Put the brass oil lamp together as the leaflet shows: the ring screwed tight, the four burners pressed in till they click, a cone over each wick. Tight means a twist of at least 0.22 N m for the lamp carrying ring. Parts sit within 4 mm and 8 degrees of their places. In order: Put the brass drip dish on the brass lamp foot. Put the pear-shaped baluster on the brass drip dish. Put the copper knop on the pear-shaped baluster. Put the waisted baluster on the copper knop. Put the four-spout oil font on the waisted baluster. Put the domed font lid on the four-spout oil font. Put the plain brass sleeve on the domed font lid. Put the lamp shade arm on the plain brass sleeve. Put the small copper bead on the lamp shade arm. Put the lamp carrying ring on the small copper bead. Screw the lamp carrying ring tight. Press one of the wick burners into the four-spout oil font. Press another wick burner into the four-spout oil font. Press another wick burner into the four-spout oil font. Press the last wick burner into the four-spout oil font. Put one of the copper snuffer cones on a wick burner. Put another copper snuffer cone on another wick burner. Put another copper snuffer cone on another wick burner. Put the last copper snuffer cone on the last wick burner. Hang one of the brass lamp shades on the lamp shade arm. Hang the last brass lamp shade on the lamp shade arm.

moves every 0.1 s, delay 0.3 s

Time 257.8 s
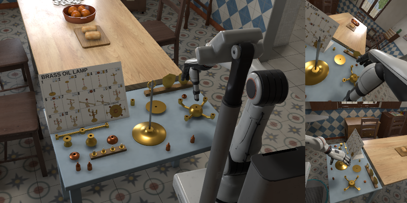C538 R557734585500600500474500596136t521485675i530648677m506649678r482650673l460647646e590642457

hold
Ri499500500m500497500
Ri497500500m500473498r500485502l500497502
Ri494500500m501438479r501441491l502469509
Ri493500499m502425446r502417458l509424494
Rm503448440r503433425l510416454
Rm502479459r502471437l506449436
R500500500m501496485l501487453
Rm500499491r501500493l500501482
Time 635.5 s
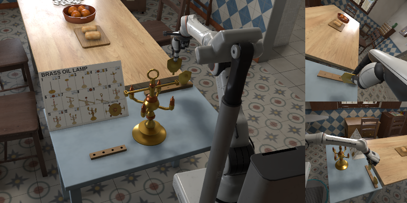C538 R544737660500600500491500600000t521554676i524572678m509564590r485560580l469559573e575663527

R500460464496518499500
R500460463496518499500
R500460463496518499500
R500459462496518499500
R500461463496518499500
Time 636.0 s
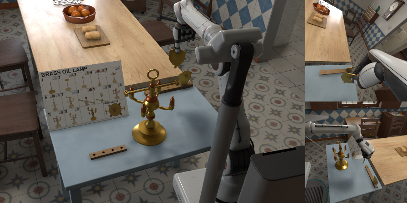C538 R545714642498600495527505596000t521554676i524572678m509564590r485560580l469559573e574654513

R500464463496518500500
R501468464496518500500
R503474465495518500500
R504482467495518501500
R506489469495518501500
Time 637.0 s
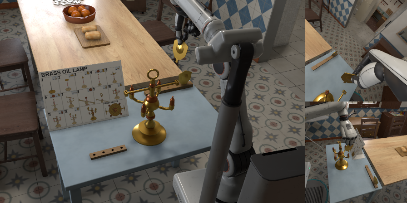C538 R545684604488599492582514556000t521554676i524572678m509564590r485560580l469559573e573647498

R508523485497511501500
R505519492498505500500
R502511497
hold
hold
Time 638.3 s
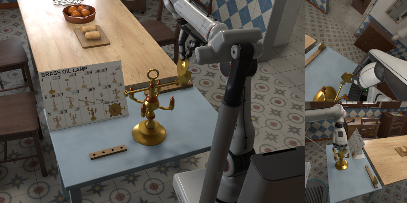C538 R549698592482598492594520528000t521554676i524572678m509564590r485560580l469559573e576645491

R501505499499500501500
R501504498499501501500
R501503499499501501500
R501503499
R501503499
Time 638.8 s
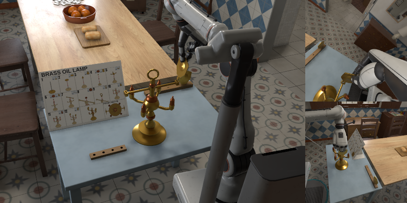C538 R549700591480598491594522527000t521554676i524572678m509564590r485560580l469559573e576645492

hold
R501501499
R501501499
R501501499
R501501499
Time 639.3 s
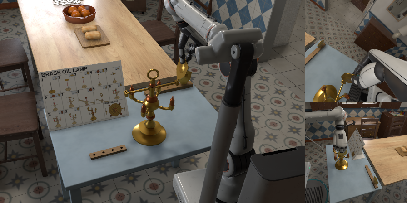C538 R549702591480597490594522526000t521554676i524572678m509564590r485560580l469559573e576645492

R501501499
R501501499
R501501499
R501499499
hold
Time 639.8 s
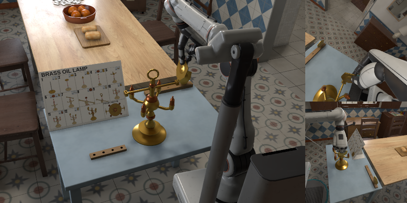C538 R549703591480597490594522526000t521554676i524572678m509564590r485560580l469559573e577645492

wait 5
R501498499
hold
hold
R501499500
R502500500
hold
R502500499
R502500500
hold
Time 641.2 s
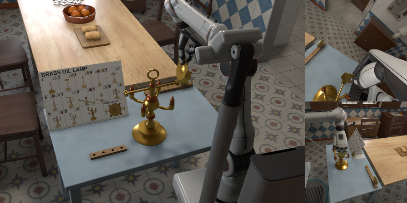C538 R549703591480597490594522526000t521554676i524572678m509564590r485560580l469559573e577645492

hold
hold
R500499498500500499500t502514496i502486495m500500499r500501499l500500499
R497499497501500497500t502512497i502488496
R495498496503500495500t502510497i502489496
R494499495503500494500t502509498i502490497
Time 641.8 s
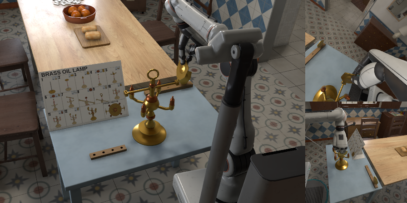C538 R549703592480597490594522526000t521554676i524572678m509564590r485560580l469559573e577645492

R494499495502500494500t501508497i501491497
R494499496502500495500t501508498i501491497
R494500497503500495500t501508498i501493498
R495499496503500495500i501495498
R495499496502500495500m500500501l501500501
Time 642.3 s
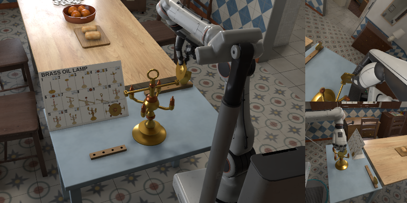C538 R546703590489599494596512527000t521553677i524572678m509564589r486561579l468559572e575645491

R495499496502500494500r500500501
R495499496503500494500t502509497i501496499
R495499496503500495500i500497499m500500501
R496500497501500496500
R498503498
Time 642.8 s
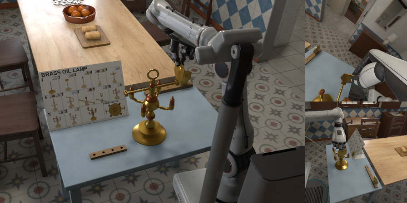C538 R543703589500600499596500527000t521552677i524571678m509564590r486561580l469559573e572645491

R500504499l501499501
R501504499
R501504499
R502504499
R502504499
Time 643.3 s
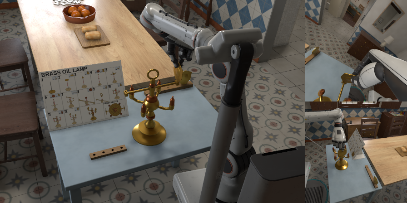C538 R542704588505600501596495527000t521552677i524571678m509564590r486561581l469559573e570646492

R501499499
hold
hold
hold
R501498500
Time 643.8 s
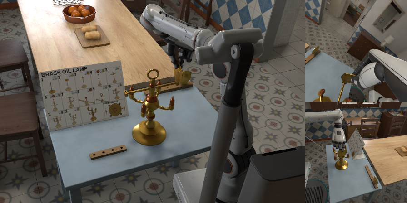C538 R542705588505600501596495527000t521552677i524571678m509564590r486561581l469558573e570646491

hold
hold
hold
hold
hold
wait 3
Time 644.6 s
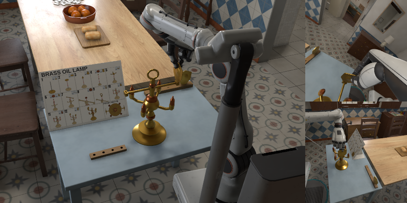C538 R542705588505600501596495527000t521552677i524571678m509564590r486561581l469558573e570646492

hold
hold
hold
hold
hold
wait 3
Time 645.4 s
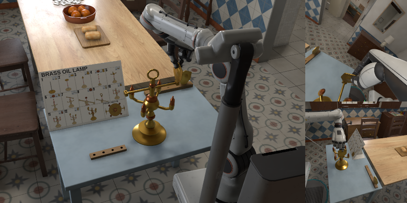C538 R542705588505600501596495527000t521552677i524571678m509564590r486561581l469558573e570646492

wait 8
Rt501506499i500498500
R502498499t500501500i500499500
R502497499t500499500i500501500
R501495499t500498500
R500487499t500498499i500501500
R500478501500499500500t500497500i499502501
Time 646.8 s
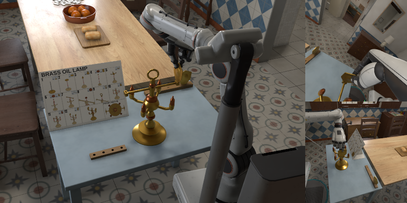C538 R542705588505600501596495527000t521552677i524573678m509564591r486561581l469558573e570646492

R501472509501495500500t501494500i499508501m500500503r500499502l500499502
R502472519501491501500t500490500i498514500m500498506r500497505l501497504
R504477530502487501500t500486500i498519501m500499505r500496506l501498507
R506483539502484501500t500488500i499516500m500497507r500498509l501499506
R508489544502482502500t500495500i499509499m500498506l500500505
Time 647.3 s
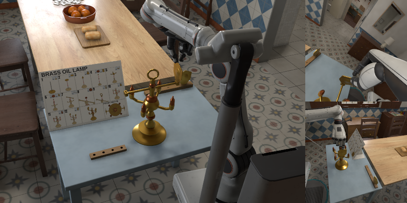C538 R542696590505600502595495530001t521547677i523576679m509564591r486560581l469558574e570646492

R510493544503481502500t500501500m500498505r500501505
R513499545504481502500t500503500m500500503l500500502
R515504546504481502500m500501503l501500502
R518510547503481502500r500500501
R520515546503482502500
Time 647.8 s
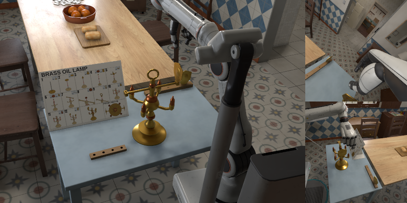C538 R545688611503600503582496557022t521534677i521596678m509560602r486557592l469556583e570648498

R521520544503483502500
R522524543503482502500m499501501
R521527542503482503500
R519529540503482503500i500499500m500501501
R517531538503482503500
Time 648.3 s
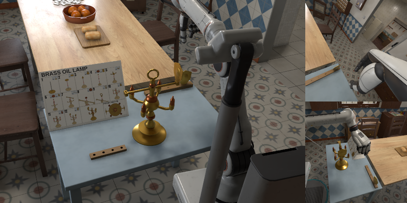C538 R555695636500600505558497582021t521536677i521597678m509561604r486557594l470556585e574651507

R516534536503482503500
R513536533503483503500
R511537531503482504500
R509539528503482504500
R508542526503482504500
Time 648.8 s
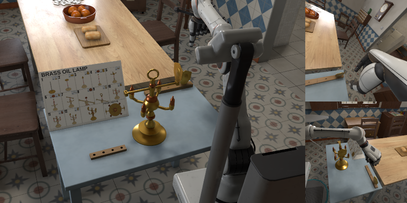C538 R565712657495600504525498597021t521536677i521597678m509562605r486557594l470556585e580657520

R505543523502483505500
R503545521501483505500
R501547520500482505500
R499547516500483505500
R498546512500487505500
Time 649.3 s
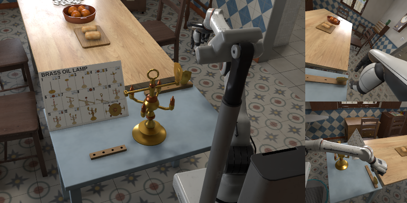C538 R569733672489599502491497600021t521536677i521596678m509562605r486557594l470556585e586670535

R496541507501492504500
R496528503501496502500
R497517500
R498507499
hold
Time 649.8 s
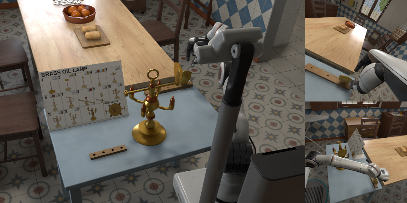C538 R569757680483598497464496593021t521536677i521596678m509562605r486557594l470556585e591692549

hold
hold
hold
R497509500500499500500
R494519501
R492525501500499500500
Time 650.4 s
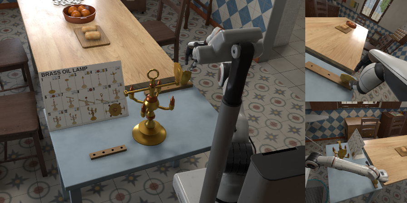C538 R568762681482598498463495593021t521536677i521596678m509562605r486557594l470556585e591694550

R493523501
R496518500
R498512499
hold
R499500498
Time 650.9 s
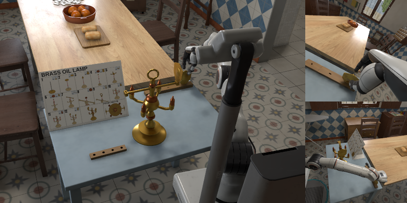C538 R565772682482598497462496592021t521536677i521596678m509562605r486557594l470556585e590699552

hold
hold
hold
Rt500506500i500495500
hold
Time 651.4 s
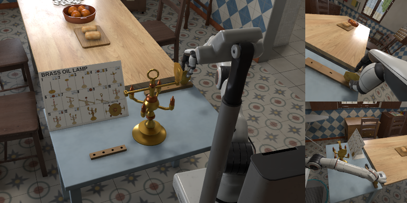C538 R564775682482598498462495592021t521536677i521596678m509562605r486557594l470556585e590699552

Rt500506500i500495500
Rt500505500i500495500
Rt500504500i500495500
Rt500505500i501494500
Rt500505500i501494500
Rt500505500i501494500
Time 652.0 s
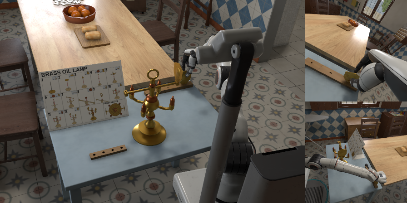C538 R564775682482598498462495592010t521545677i522589678m509562606r486557594l470556585e590699552

Rt499505500i500494500
Rt499505500i500494500
Rt500505500i501494500
Rt501505500i501494500
R500495499t500505500
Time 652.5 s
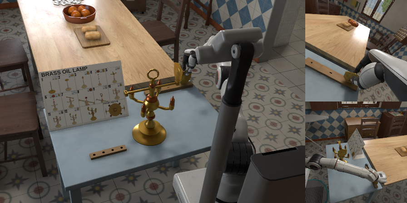C538 R564775682482598498462495592000t521552677i523580679m509562606r486557594l470556585e590699552

R500489499t501506497i501493497m500500499r500500499l500500499
R500482499t501513495i502486494m500499495r500500496l500500496
R500476499t502518493i503482492l501500496
R501475499m500500495r500500496l501501496
R500479499i503484494m500500495r500500496l501501496
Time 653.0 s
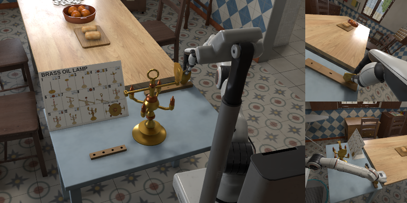C538 R564773682482598497462495592000t521556677i523575679m509562605r486557593l470556584e590698552

R500485499r500500496
Rm500500496r500501496l500501497
Rt504517494m500500496r500501496l500501497
hold
R500498499t505517494m500500496r499501496l500501497
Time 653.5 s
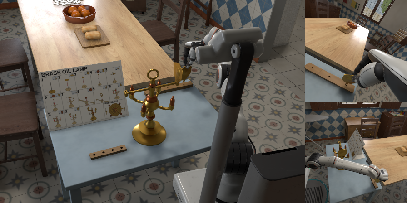C538 R564763682482598498462495592000t520556676i524574678m509561597r486557586l470557577e590696551

hold
Rm500501497r499502498l500501498
R498493496500499500500
R495484493m500502498r500502499
R489475485499498500500
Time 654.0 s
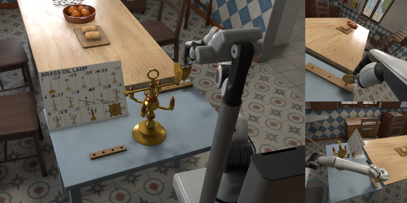C538 R564763682482598498462495592000t520556676i524574678m509562591r486559581l469559573e590697551

R480471475498495499500
R474469468498493498500
R471467464498493498500
R472467463498492498500
R472469463498491498500
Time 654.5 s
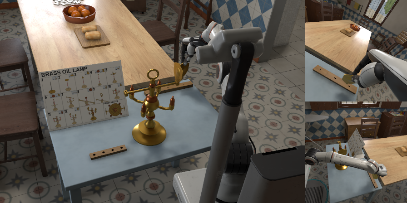C538 R558752674483598495457497590000t520556676i524574678m509564589r486561580l469559572e588688547

R472471463497490499500t506517494
R470470462497489499500
R471471462497488498500
R471472461497487498500
R471473461497487498500
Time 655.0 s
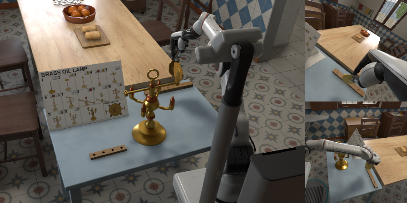C538 R542736655487599491443500582000t520556676i524574678m509564589r486561580l469559572e582670535

R470474460497486498500
R470474459497485498500
R471475460498484498500
R470475459498483499500
R471477459497483498500
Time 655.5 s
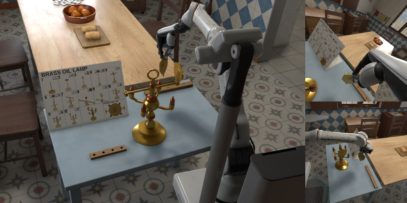C538 R525722634494599486425505566000t520556676i524574678m509564589r486561580l469559572e577661525

R471478459497483498500
R471479459498482498500
R471479458499482498500t507518494i502485494
R470479457498482498500
R470479456498482498500
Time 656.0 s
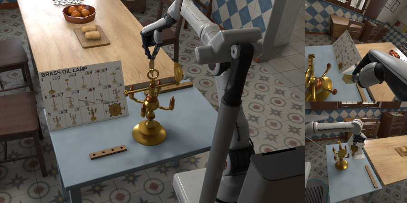C538 R508709612503599483409509540000t520556676i524574678m509564589r486561580l469559572e572658518

R471481457499483498500
R471482455499484497500
R471485454499485497500
R471488453499486497500
R473489452499488496500
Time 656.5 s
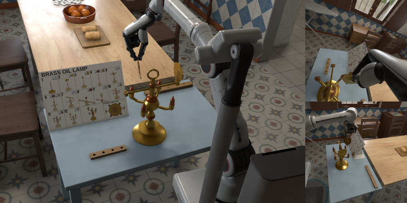C538 R492699590512598486401513508000t520556676i524574678m509564589r486561580l469559572e565656513

R476492456500490496500
R480496463500492497500
R487502474500495498500
R494507486
R499508495
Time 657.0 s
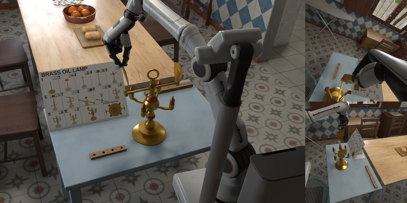C538 R476694566522597490403521486000t520556676i524574678m509564589r486561580l469559572e557656507

R501504498499500500500
R501500499
hold
hold
hold
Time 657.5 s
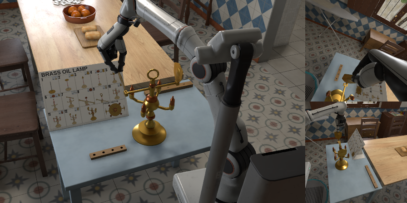C538 R473697561524597490404522482000t520556676i524574678m509564589r486561580l469559572e556655504

Rt508518494
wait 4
R502498499
hold
hold
hold
R502499499
R503499499501499500500
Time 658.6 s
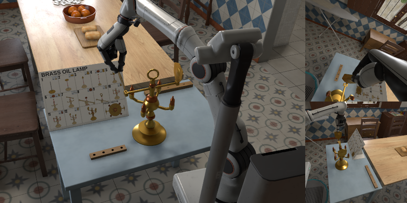C538 R473697561524597490404522482000t521556676i524574678m509564589r486561580l469559572e556655504

R503499498502499500500
R503499497502499500500
hold
R503499498501499500500
R503499498502498500500
R502499498
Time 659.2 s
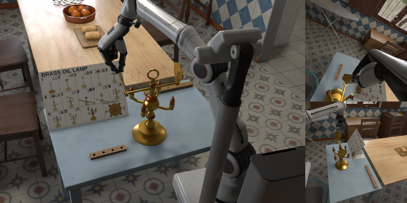C538 R474697561524597493404523482000t521556676i524574678m509564589r486561580l469559572e557654503

R502500498501499499500
R503500498501499499500
R503499497501499500500t509518494i502486495
R503499498502499500500
hold
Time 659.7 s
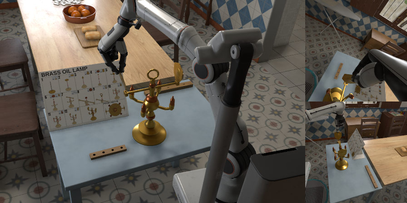C538 R475698560526597496405524480000t521556676i524574678m509564589r486561580l469559572e557653502

R502500499
R502501499t504516494i503484494
R502501499
R501501499
R501501499
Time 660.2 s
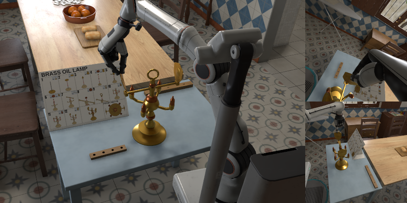C538 R475698560526597498405525479000t525557676i523576678m509564589r486561580l469559572e558652500

R501501499
hold
R501498499t502516494i503483493
R502498500
R502499499
hold
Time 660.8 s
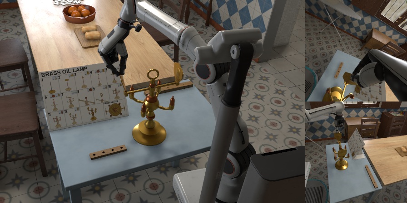C538 R475699560526597497405525479000t525557676i524576678m509564589r486561580l469559572e558652500

Rt501516494
hold
hold
R501498500
R500498501
